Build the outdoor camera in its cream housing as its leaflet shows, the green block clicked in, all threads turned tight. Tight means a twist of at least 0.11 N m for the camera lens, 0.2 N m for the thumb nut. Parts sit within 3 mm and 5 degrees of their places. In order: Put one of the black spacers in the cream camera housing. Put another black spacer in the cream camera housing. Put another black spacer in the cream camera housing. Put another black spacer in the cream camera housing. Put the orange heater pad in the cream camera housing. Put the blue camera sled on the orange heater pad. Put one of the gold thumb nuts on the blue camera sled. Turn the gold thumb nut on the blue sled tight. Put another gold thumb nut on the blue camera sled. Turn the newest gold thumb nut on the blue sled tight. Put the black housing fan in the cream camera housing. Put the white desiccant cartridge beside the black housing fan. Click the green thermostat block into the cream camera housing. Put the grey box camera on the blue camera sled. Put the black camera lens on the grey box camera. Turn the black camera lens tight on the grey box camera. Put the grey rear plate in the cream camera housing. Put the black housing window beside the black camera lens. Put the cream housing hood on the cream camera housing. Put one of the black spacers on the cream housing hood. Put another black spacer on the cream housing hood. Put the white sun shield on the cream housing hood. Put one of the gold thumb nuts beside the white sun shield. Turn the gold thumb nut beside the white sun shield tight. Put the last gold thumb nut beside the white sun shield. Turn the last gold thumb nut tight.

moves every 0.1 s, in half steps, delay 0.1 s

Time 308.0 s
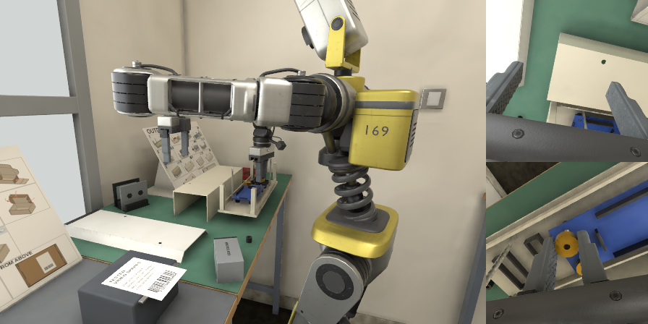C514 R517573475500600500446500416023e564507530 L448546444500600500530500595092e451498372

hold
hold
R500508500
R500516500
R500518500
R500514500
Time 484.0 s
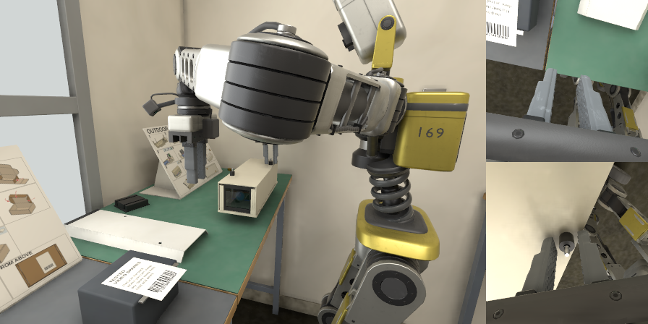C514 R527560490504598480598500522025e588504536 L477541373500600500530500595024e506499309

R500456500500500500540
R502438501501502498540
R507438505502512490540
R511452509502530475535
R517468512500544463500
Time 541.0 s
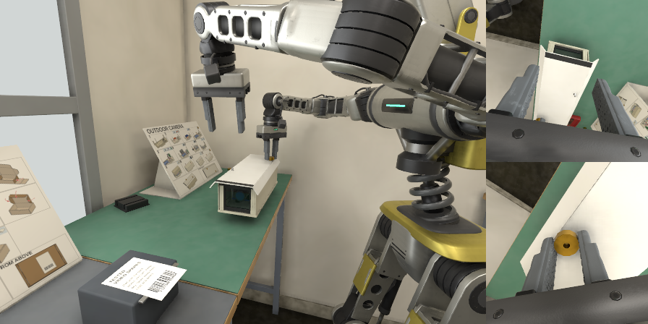C514 R527555491500600500409500458025e587507530 L491518395509595529404500529060e535484330

R498500499499622502500
R496500498501622503500
R496500498501622503500
R496500498501622503500e501494503
R496500500501622503500
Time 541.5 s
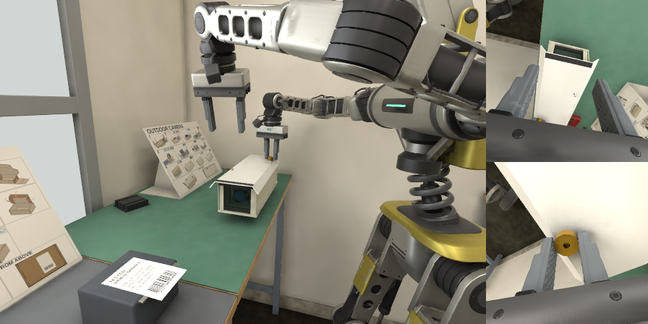C514 R527555491501600501422500563025e586507530 L491518395509595529404500529060e535484330

R494500499501622503500
R494500499501622503500
R493500501501622503500
R493500501501622503500
R495500502503622503500
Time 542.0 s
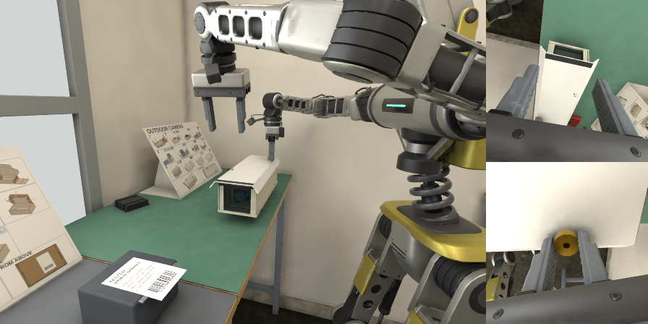C514 R528555490501600500521500598025e586507530 L491518395509595529404500529060e535484330

R495500502503622503500
R494500504501622503500
R494500504502622501500
R496500505502622501500
R496500505501622503500
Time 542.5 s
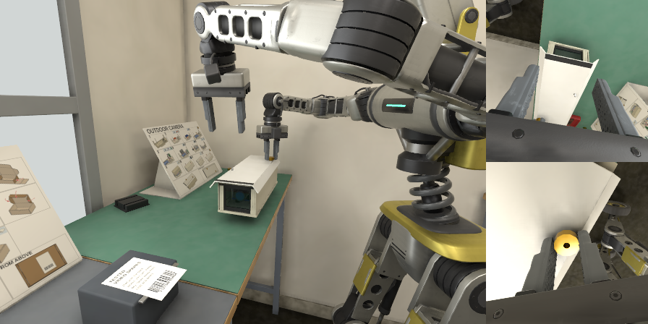C514 R527555490500600500597500525025e586507530 L491518395509595529404500529060e535484330

R496500505502616501500
R498500506502574501500
R498500504502530501500
hold
hold
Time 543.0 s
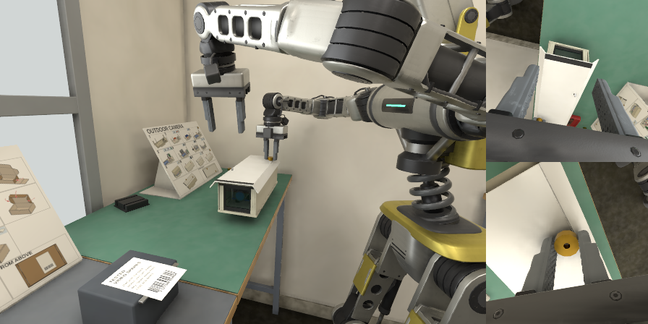C514 R527556490500600500587500451025e586507530 L491518395509595529404500529060e535484330

R498500504500456500510e501490503
R498500504500410500507
R499498502500390500500
R500500500500390500500
R500500500500392500500
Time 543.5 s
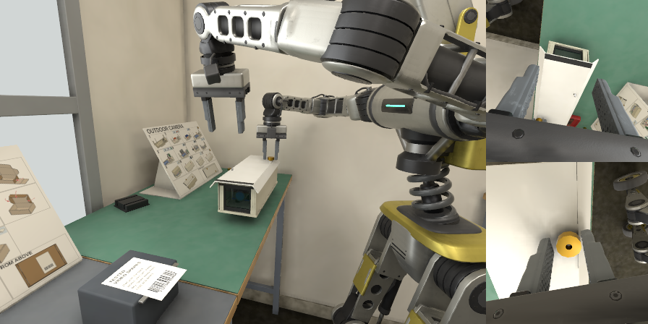C514 R527555491500600500600500499032e586506531 L491518395509595529404500529060e535484330

R500500500502392501500
R500500500502390501500
R500500500500390500500
R500500500501392498500
R500500500501392498500
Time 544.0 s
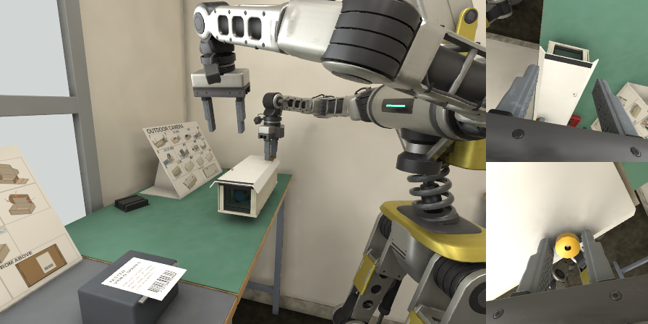C514 R527555490499600501555500583032e586506530 L491518395509595529404500529060e535484330

R500500500500390500500
R500500500500404500484
R500500500500472500500
R500500500500546500500
R499500502500584500500
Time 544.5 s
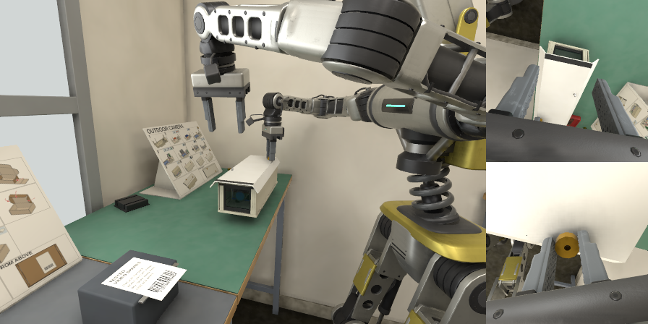C514 R527555490500600500482499598025e586507530 L491518395509595529404500529060e535484330

R499500502500592500500
R500500500500594500500
R500500500500594500504
R500500500500594500500
R500500500500588500500e503492503
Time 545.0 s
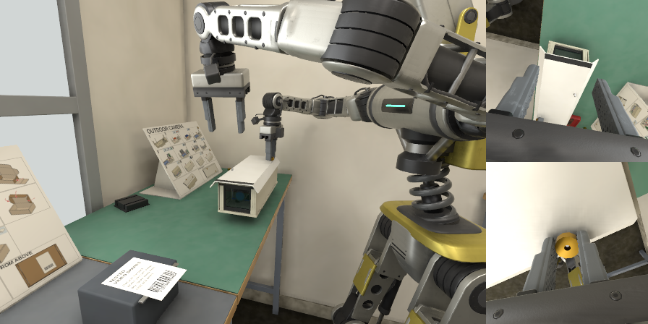C514 R527555491500600500558500581023e586507530 L491518395509595529404500529060e535484330

R500500500500558500500
R498500499500524500490
hold
hold
hold
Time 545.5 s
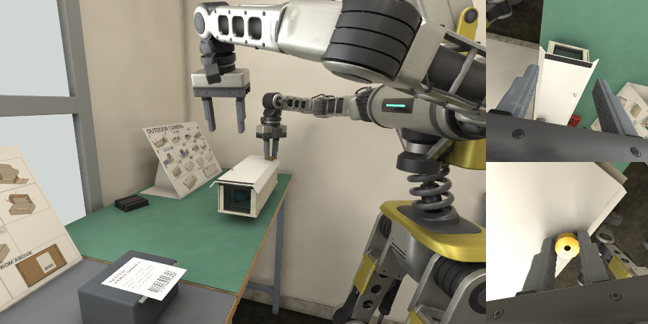C514 R527555491500600500586499550025e586506530 L491518395509595529404500529060e535484330

hold
R499500497499530502500
R499500497501554503500
R498500499500542500500
R498500499500518500500
hold
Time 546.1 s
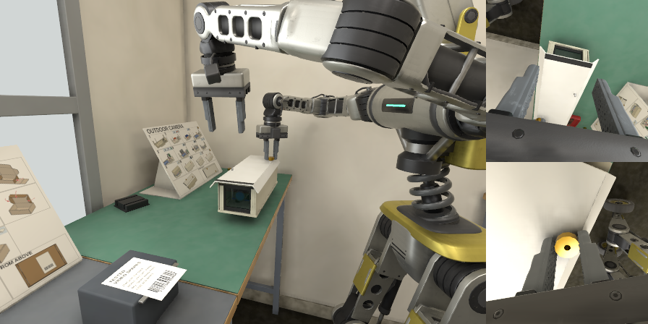C514 R527555491500600500596500527025e586506530 L491518395509595529404500529060e535484330

hold
R498500499499528502500
R498500499499552502500
R498500499500540500500
R496500498500516500500
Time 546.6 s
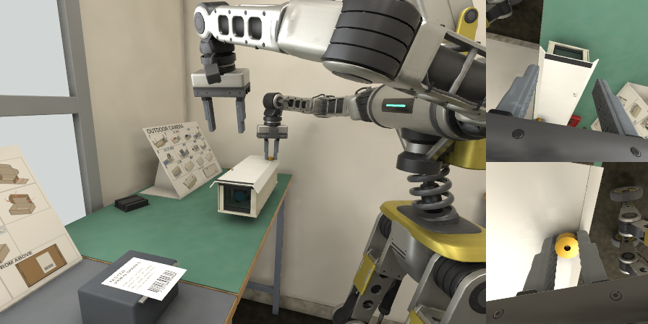C514 R527555491500600501600500504024e587506531 L491518395509595529404500529060e535484330

hold
R496500498499502502504
hold
R496500498499506502500
R496500498499530502500
R496500498499552502500
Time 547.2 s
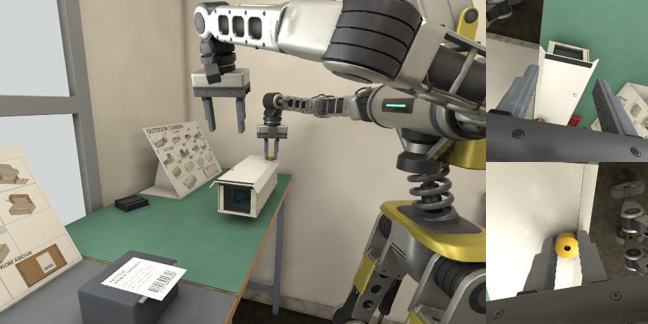C514 R527555491500600501600500498024e587506531 L491518395509595529404500529060e535484330

R496500498499542502500
R496500498500518500490
R496500498500506500500
hold
hold
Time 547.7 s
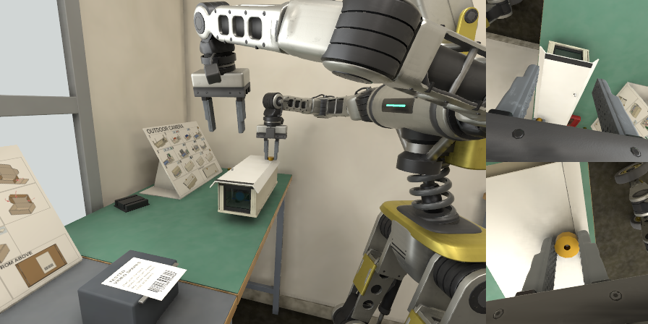C514 R527555490500600501597500475025e586506530 L491518395509595529404500529060e535484330

hold
R496500500499500502510
R496500500499500502509
hold
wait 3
R500500500500500500500
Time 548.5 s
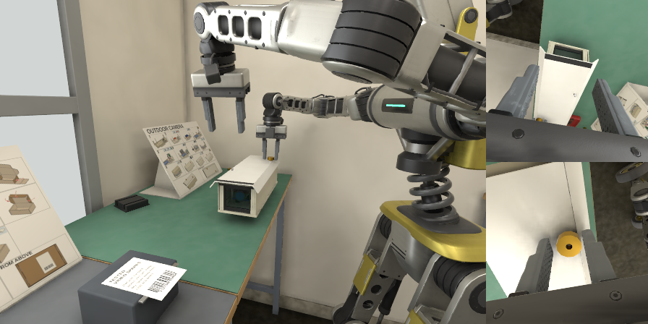C514 R527555491500600501597500475034e586506530 L490518395509595529404500529060e535484330

hold
R503492499
R501476498
R493460495
R484448487
R467446471
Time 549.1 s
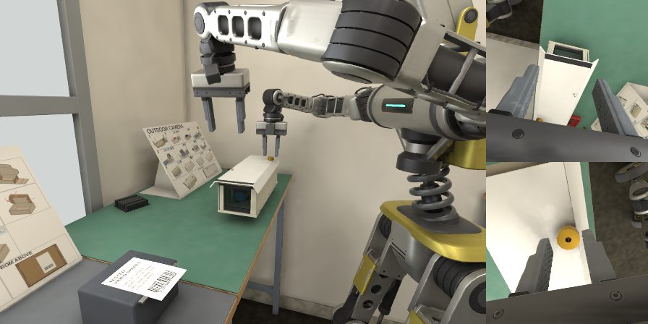C514 R526551490500600501597500475034e585506530 L491518395509595529404500529060e535484330

R442450452
R427452436e399496457
R422452432e400474449
R426452434e414456446 Le500500500
R431456438e428444445
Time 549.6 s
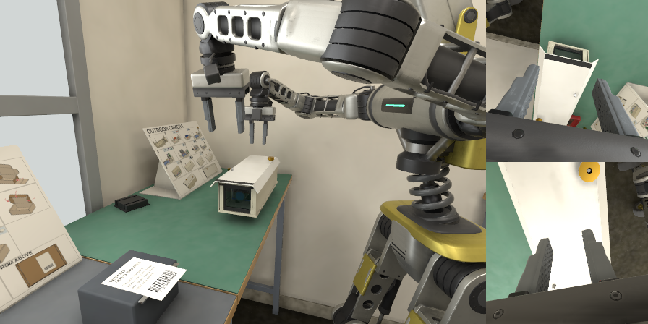C514 R511537477500600501597500475034e564505521 L490518395509595529404500529060e535484330

R443462450e446448453
R460474466e467458466
R477486482e486474483
Re496488494
R498498499
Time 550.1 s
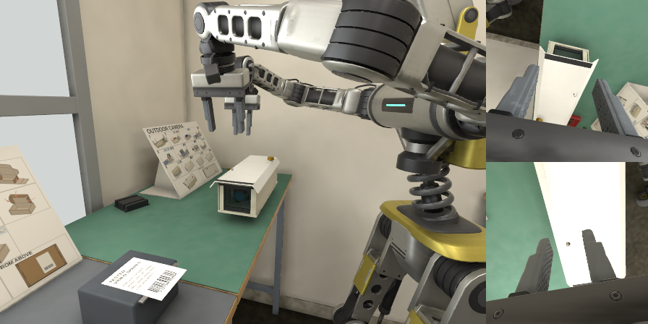C514 R499529466500600501597500474034e551493511 L491518395509595529404500529060e535484330

hold
hold
B500500497
B500500489
B500500477
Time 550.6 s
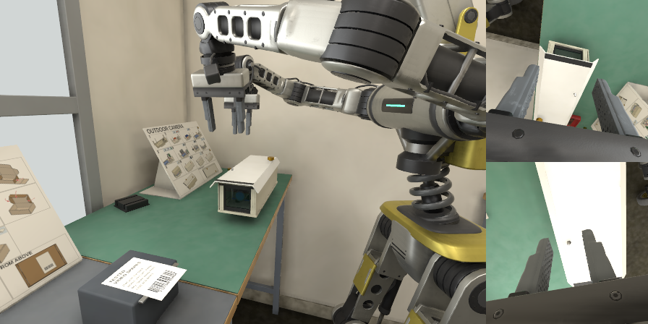C514 R499528466500600501597500474034e551493511 L490518396509595529404500529060e535484330

B500500465
R501502503 L501500503 B500500454
L501500503 B500500444
R501500503 B500500436
L499500502500502500500 B500500429
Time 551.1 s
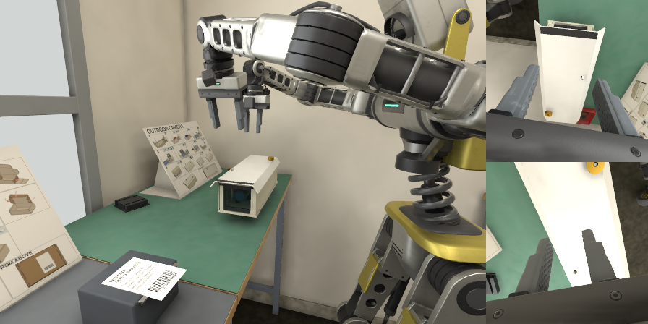C514 R510529484500600501591500459034e567493519 L491518416514595527410500544060e526484342

L499500502 B500500425
B500500422
R502500501 B500500421
B500500421
B500500425
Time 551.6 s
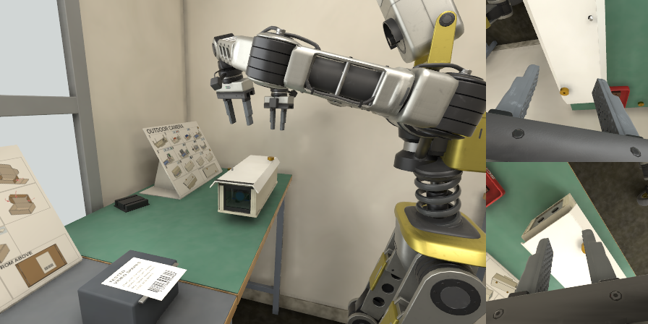C514 R538529511500600501576500435034e601493528 L500518451521595522427500568060e513484370

B500500430
B500500437
R498500499 B500500445
R498500499 B500500454
B500500465
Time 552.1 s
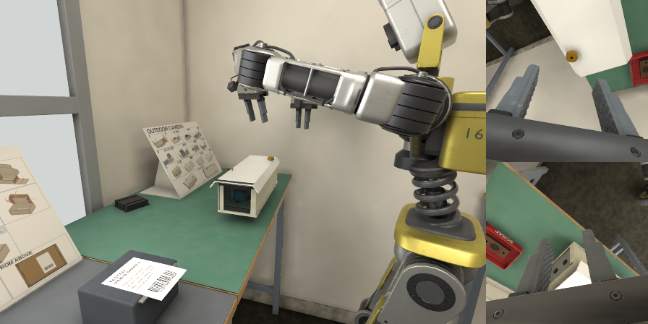C514 R566529527500600501559500419034e633493528 L515518478526595517445500584060e508484397

R498500499 L499500497 B500500477
R496500498
L497500497500498500500 B504500503
B512500517
B521501531
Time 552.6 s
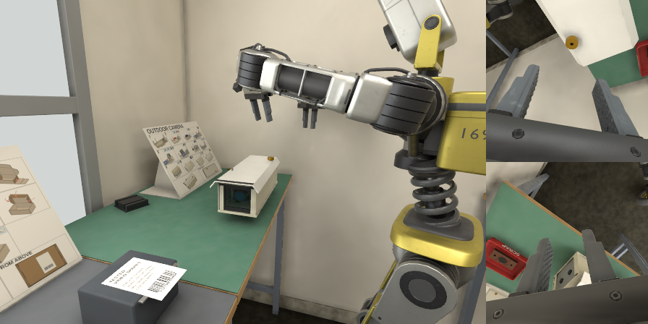C514 R571528529500600501555501416034e641493527 L518518482526595516449500586060e507484404

R495502502 L495502502 B530501545
R494500498 B538502556
R496500498 L496500498 B545503565
B549503571
B552503575
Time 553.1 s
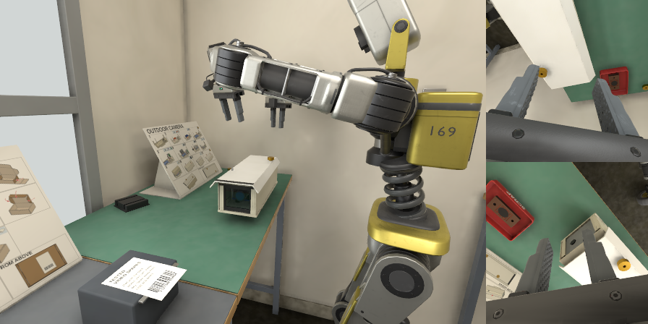C514 R531528529500600501570500428034e605493539 L489518473523595520433500574060e495484395

R498500499 B552503576
B550504574
B547504569
B542503562
B535502552
